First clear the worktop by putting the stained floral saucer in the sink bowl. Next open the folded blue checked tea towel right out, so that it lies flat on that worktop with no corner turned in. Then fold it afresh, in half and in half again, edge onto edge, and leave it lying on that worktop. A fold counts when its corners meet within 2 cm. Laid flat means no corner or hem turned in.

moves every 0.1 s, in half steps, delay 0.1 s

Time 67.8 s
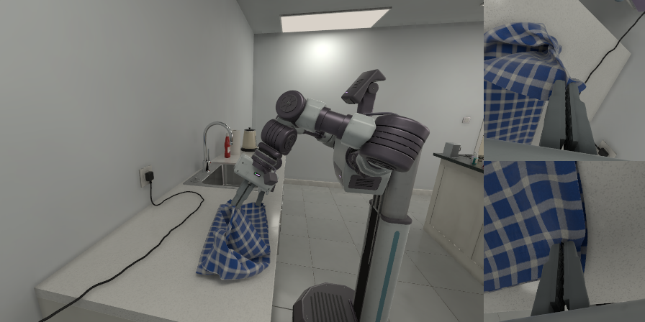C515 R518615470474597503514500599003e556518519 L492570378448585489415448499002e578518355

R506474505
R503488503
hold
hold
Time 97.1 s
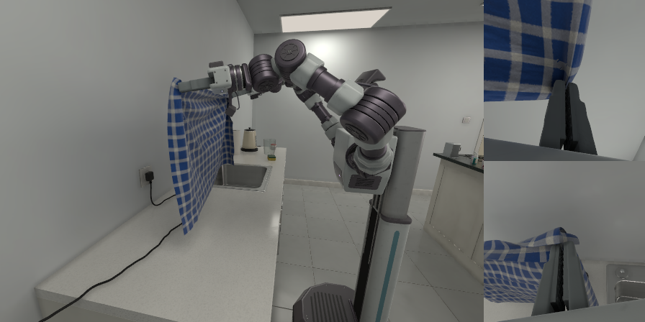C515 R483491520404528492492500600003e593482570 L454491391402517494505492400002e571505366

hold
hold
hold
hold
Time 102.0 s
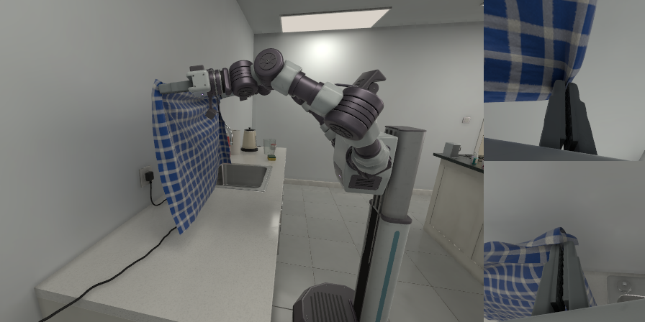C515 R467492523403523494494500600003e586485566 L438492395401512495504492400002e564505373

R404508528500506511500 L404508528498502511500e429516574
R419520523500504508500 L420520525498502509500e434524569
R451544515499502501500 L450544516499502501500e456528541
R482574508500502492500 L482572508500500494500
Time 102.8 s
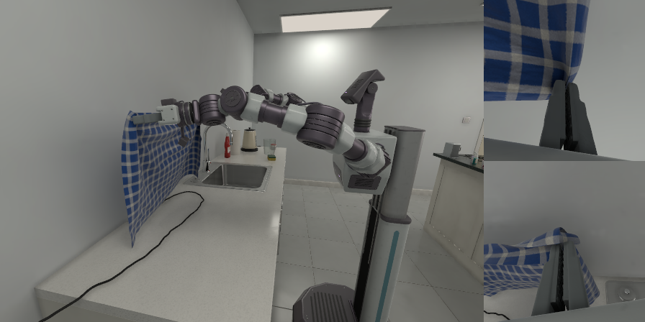C515 R449515527404528498498500600003e571498562 L420515399401515496503492400002e550513381

R552614494500498476500 L551612492500498476500e514520470
R558608491502498477500 L556608492500498473500e516520471
R565604486502500477500 L565602486502498472500e519516471
R572598484499502477500 L572598484500500470500
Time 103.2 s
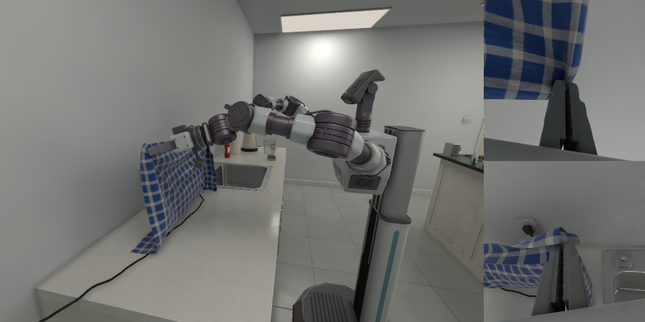C515 R457535526409540497496500600003e572502568 L428535398405529494503491400002e554518374

R580590484499504477500e499506504 L580592484500502470500
R586586484498506476500e499500499 L586586484500504470500
R588582484498506476500e497498492 L590582482500504470500
R591582483498508476500 L593584482499506469500
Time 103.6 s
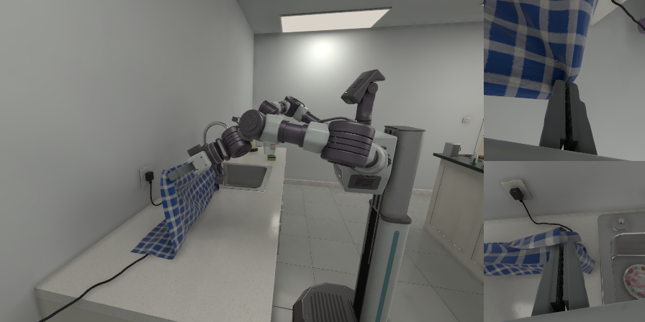C515 R474556522417555499499501600003e572503570 L445556394413549496500491400002e560521366

R593582482499508477500 L593584482500506467500
R591582481499508477500 L593582482500506467500
R591582481500506476500 L593582482499504469500
R590582482499508475500 L593580482499504469500
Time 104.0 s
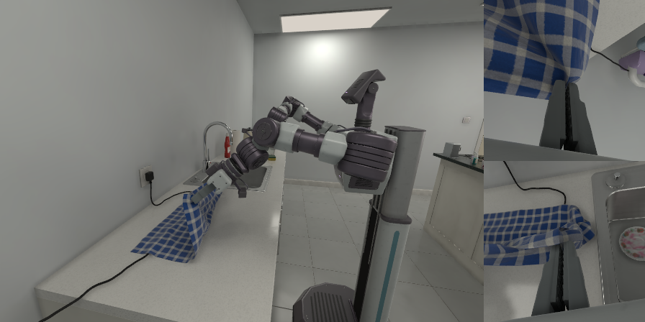C515 R492573518426567502505502600003e571503568 L463573390425566499495492400002e567526359

R590582482498508476500e480508471 L594580483499504469500e525520479
R591582481498508476500 L595580482500506467500e527520479
R594580480499508477500 L595580482502506469500
R594580480499508477500e477510457 L597580480502506469500
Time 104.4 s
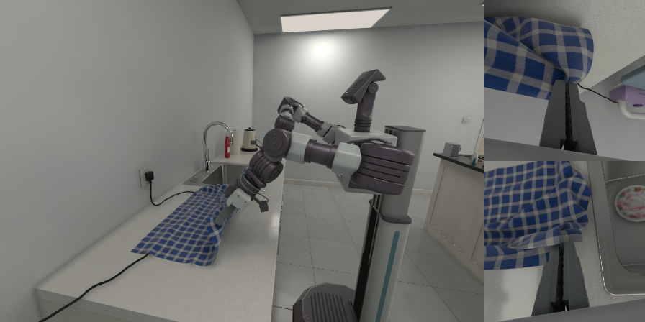C515 R509589514438578505510502599003e568504563 L481590386440580501490493401002e573531354

R594582480499506477500e480504451 L597580480499504469500
R591580481498506476500e478510453 L594578480499504469500
R586574484498506476500 L588572484499504472500
R579568485496506475500 L580566484500504473500
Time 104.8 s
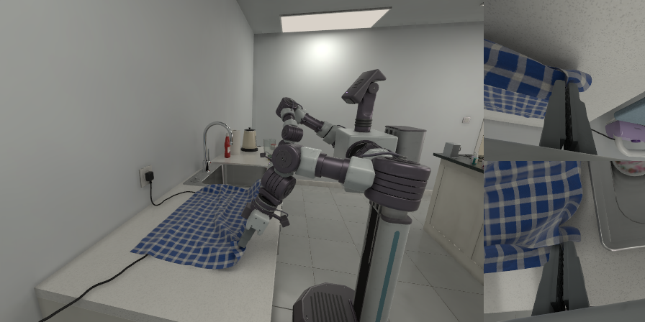C515 R525603511449586507514501599003e564506553 L497604382456590502486495401002e579538350

R566560487497504473500 L569558487498502476500
R556550489496502472500 L556546489498502479500
R541536491496500478500 L544534494498500485500
R528524496496500483500 L531522496500500489500
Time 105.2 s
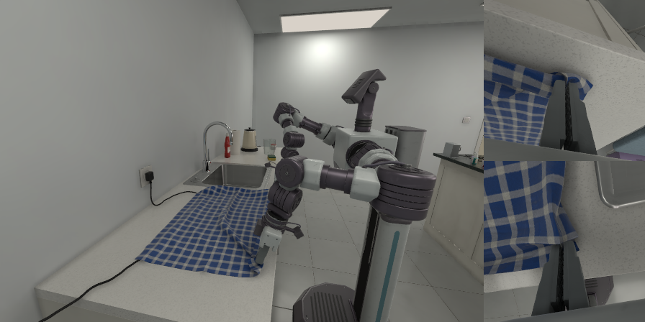C515 R540617508467594506517500599003e559512550 L512617379472596502483497401002e582542348

R517512496498500490500 L518510498
hold
hold
L501500501
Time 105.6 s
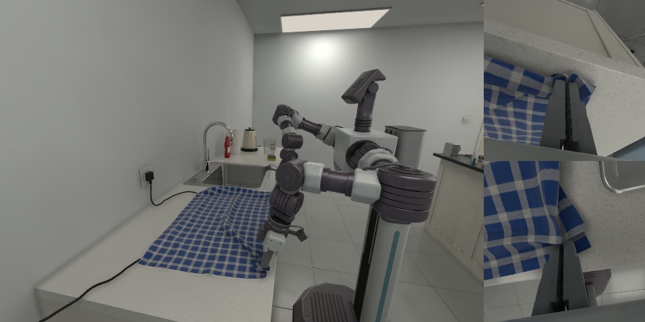C515 R542619507473596505517500599003e558515552 L515619379476597502483498401002e582543348

hold
hold
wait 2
R503498503500500500537 L501498501500500500537
L501496501
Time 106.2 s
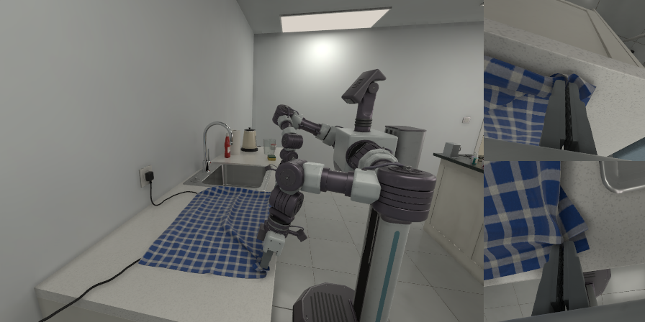C515 R542619507473596505517500599003e558515552 L515619379476597502483498401002e582543348

R503496503
R501494501 L503492503
R503488500 L503488503
R503480500 L503482503
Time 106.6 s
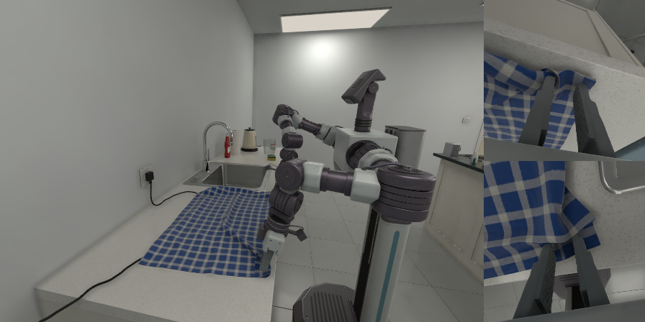C515 R542618507473596505517500599028e559515552 L514619379476597502483498401029e582543348

R503464503 L501470501
R499448504499500501500 L501456501
R481444512499496504500e528460520 L499452504499502499500
R457448520499490510500 L496458507499504499500e485470511
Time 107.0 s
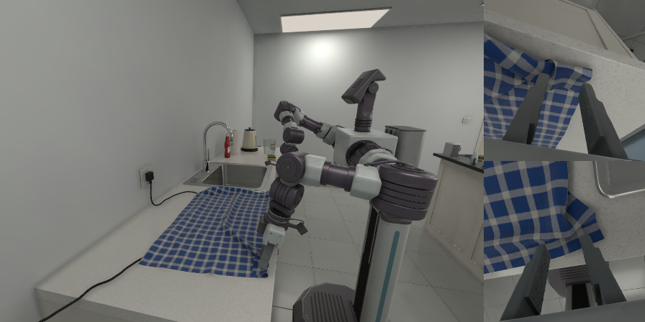C515 R542611507472596504517500599040e561510553 L514613379476597502483498401039e582542348

R425460531499482516500 L492470512498506496500
R401470540499478521500 L489480512498506496500
R390478546501474523500 L488488513497508494500
R387478546500474524500 L488488513497508494500
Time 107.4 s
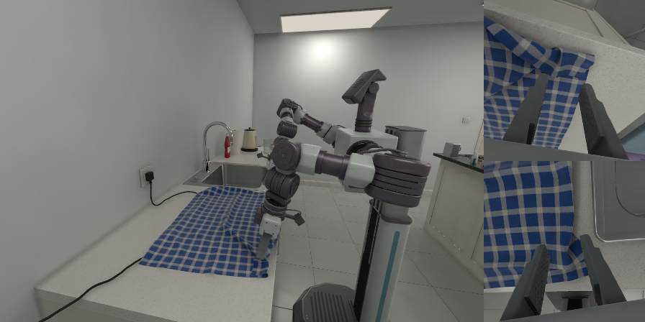C515 R526604513462592500504502600040e566507562 L512607381479598502480498402039e579536350

R389476544500474524500e517528559 L488486513497510497500
R390478546498474526500e515530552 L489486515497508497500
R390484540498472526500 L491488513498508496500
R388492536495470526500 L492488512498508496500
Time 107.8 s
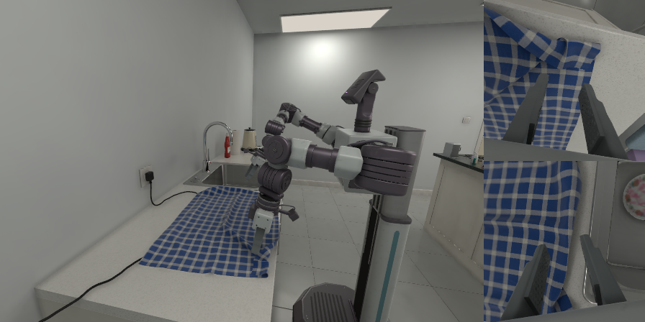C515 R503599522449586492486501599040e569512574 L509605383481598501474496404039e574532353

R388510530493468526500 L495492509499506499500
R389524523491466527500 L496492507499506501500
R390532519491466527500 L499492507500506500500
R395532517490466526500e480582504 L499492507
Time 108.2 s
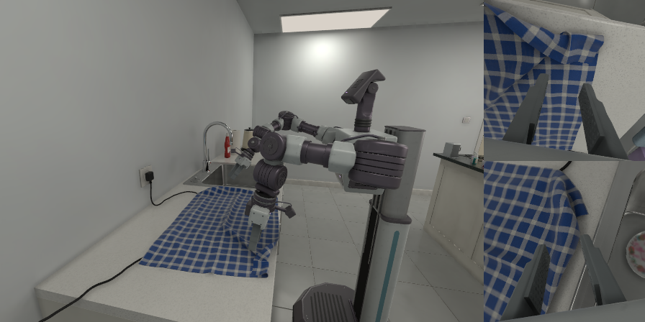C515 R481602527439575475464502593040e569524582 L508604385483598501469496405039e572529355

R411528514491470524500e480568492 L500494506499504499500
R433522511492476520500
R465512506 L503496503499502501500
R489502500497496506500
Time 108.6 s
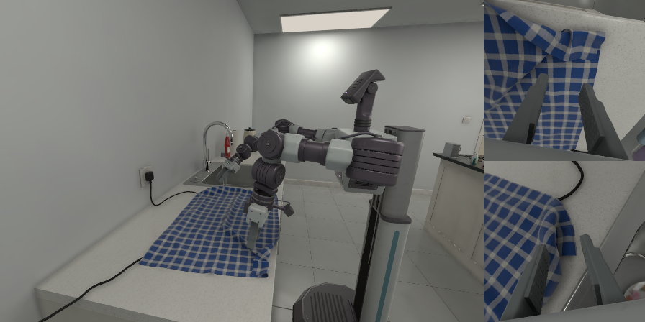C515 R465607529436566461449500586040e566537582 L507603385484599501467496406039e571528356

R503498497
hold
L501498501
hold
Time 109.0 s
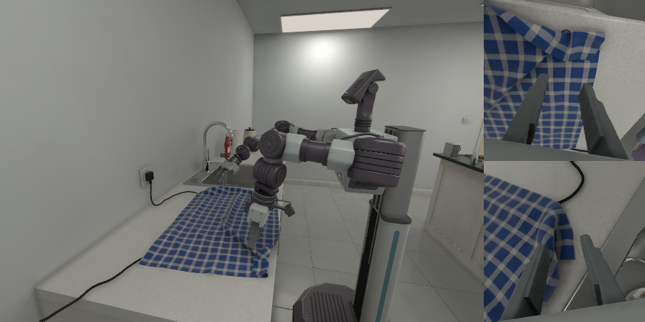C515 R463608529435564459447500585040e565539582 L508603385483598501467495406039e571529356

hold
R500498500 L501498501
hold
hold
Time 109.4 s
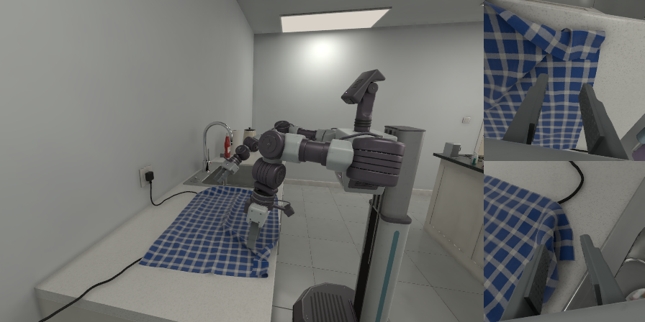C515 R463608529435564459447500585040e565539582 L507603385483599501467495406039e571529356

hold
R501504499500498500460 L499512501500500497460
R498512496 L494526503
R493520493 L489540503500500494500
R490522493 L485546505500500494500
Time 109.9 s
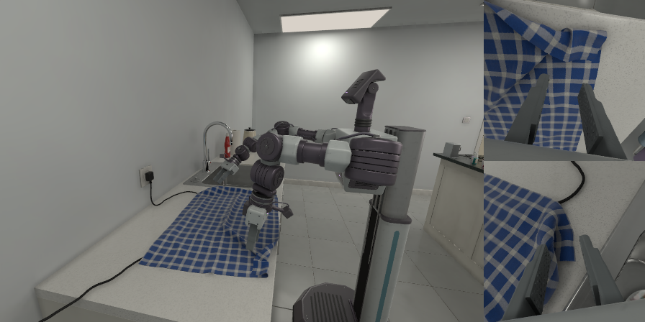C515 R463609529435564459446500584034e565540581 L506606386484599501466496406034e569529357

R491522495 L486546506
R494522495 L490544505500500497500e475500518
R494518495500500500500 L496536502e482500513
R496518496 L501528499e488506508
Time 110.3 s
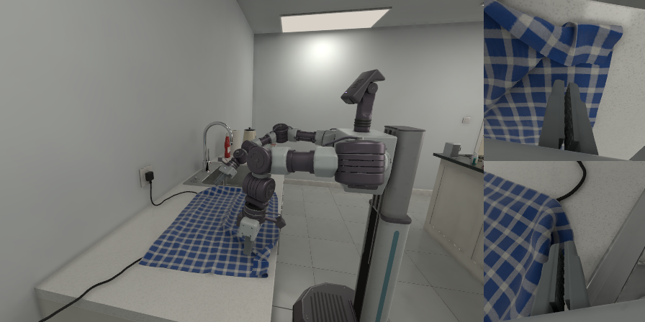C515 R460614527435564459446500584000e563544578 L503615386488599501466497406000e564530360

R497518497 L513524495e494516500
R497516497 L521520492500500500500
R499512499 L538512486
R503508500 L553504481
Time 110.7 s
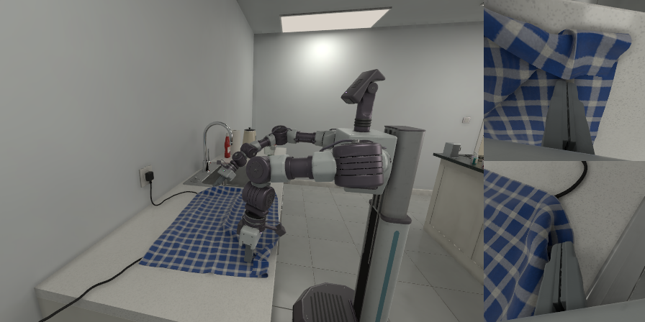C515 R459618526435564459446500584000e561546576 L504621385488599501466497406000e565532359

R504506501 L566498476
R504504501 L568496476
R503504503 L560494479
L545492484
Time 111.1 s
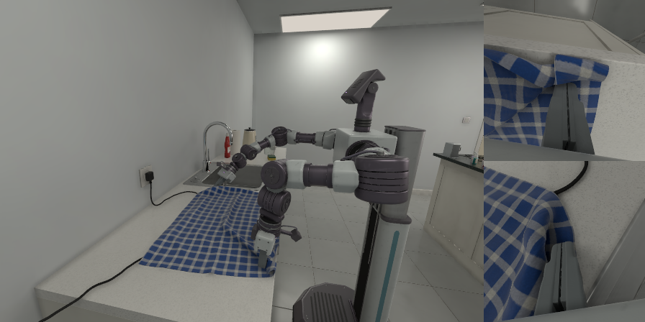C515 R459619526435564459446500584000e561548575 L516622381488599501466497406000e575538352

L522476493
L499460504497502500500
L474450514496514504500
L456450522492528509500
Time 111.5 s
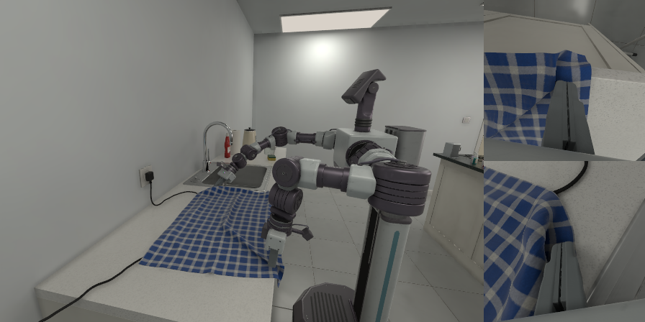C515 R459620526435564459446500584000e561548575 L521618379488599501466497406000e580540349

L439454528489544515500e462458527
L432460530487554518500e463458528
L436468528488554516500
L449474523489544515500
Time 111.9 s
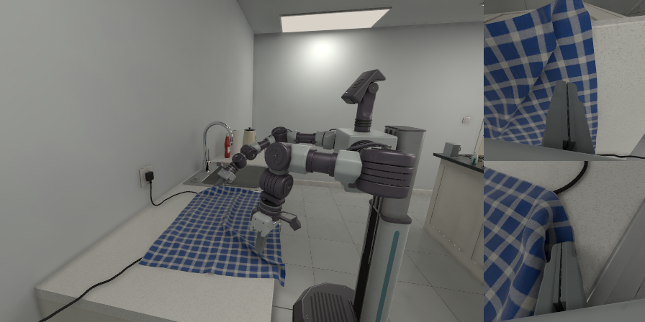C515 R459620526435564459446500584000e561548575 L509609383479598499443487419000e574532353

L471484514493526510500
hold
L500496503
hold
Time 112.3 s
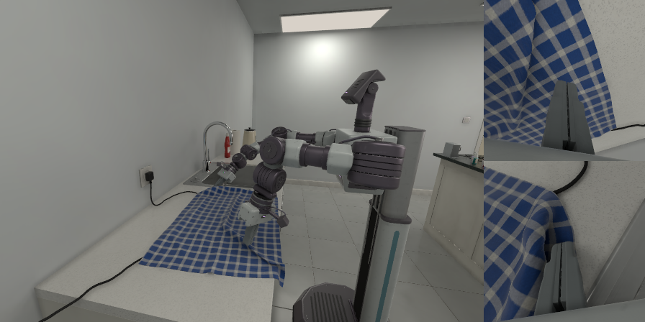C515 R459620526435564459446500584000e561548575 L502606386473596499429479433000e571530355

hold
hold
hold
L504498501
hold
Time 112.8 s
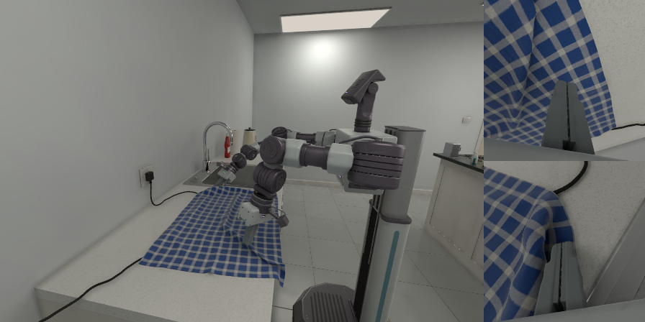C515 R459620526435564459446500584000e561548575 L502606386472596499429479433000e571530355

L504498501
hold
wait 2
R501502501 L485496502494518503500
L465494503486536506500
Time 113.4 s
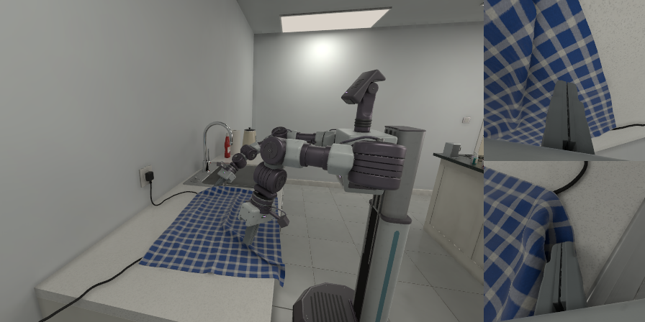C515 R459620526435564459446500584000e561548575 L502606386472596499429479433000e571530355

R500504503 L444492505478554512500
R499504504 L432492506474562514500
R496506510 L425492505468566517500
R492506514 L420494505463566517500e462504527
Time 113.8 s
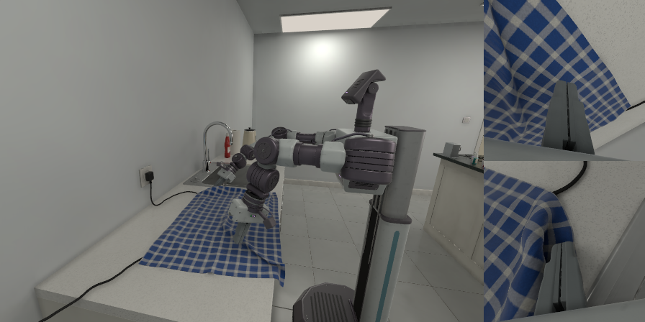C515 R458620526435564459446500584000e561548575 L494605387467594497415469457000e567528358

R487506520 L414498505460562520500e459518527
R483506522 L411500508458560519500e459524527
R481506523 L410498507458560519500e464514527
R481506523 L411496508457562520500e466506528
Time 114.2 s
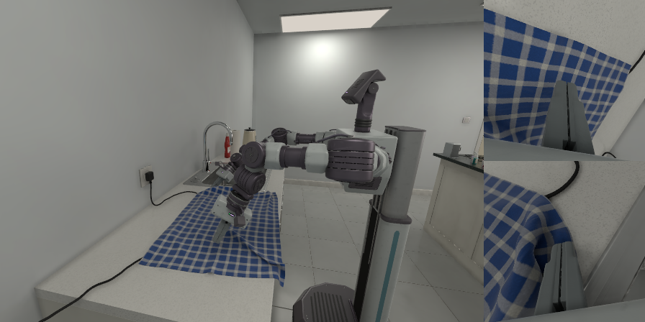C515 R456620529435564459446500584000e560550574 L478605387454589491411455506000e560530363

R480506522501502499500 L411500505454560517500e467510530
R478506521 L411504505451558515500e459520536
R475506518 L410508504449554511500
R472506515 L410512504445552509500
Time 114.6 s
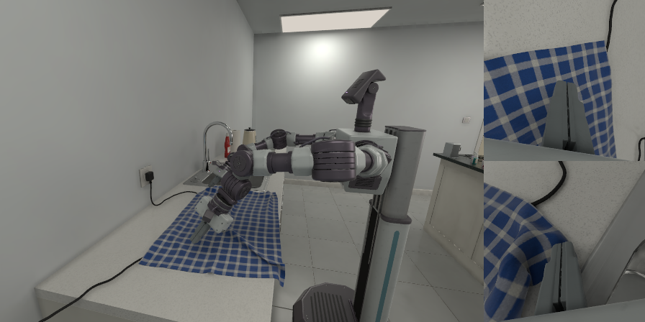C515 R451620533435564459447500585000e558552570 L457605388439579487432457559000e553532369

R471506514 L411514502442552509500e449526556
R472508515 L412512504444552508500e455538551
R477512517500502500500e481560414 L424512503452544508500e462540544
R485508511e485566410 L438508505461536507500
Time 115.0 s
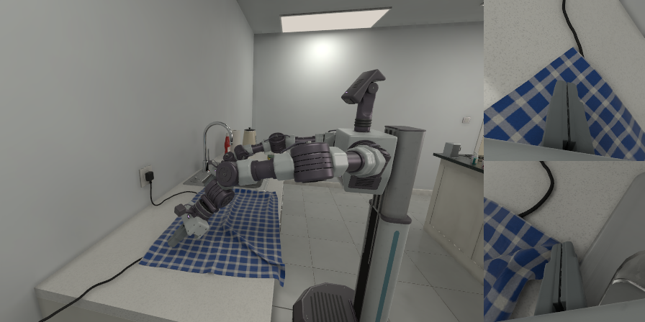C515 R445620535435564459447500585000e554556560 L441608389431571483457480588000e544537379

R497506503501500499500e493556434 L463504504476522505500
hold
hold
hold
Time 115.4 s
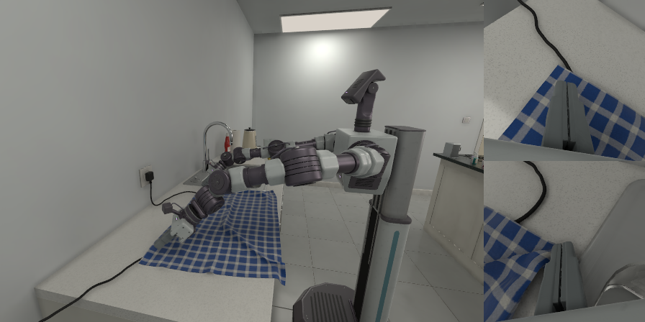C515 R441620537435564459447500585000e553565548 L430610389426565483477500597000e540540384

hold
hold
L503514497
L504530493
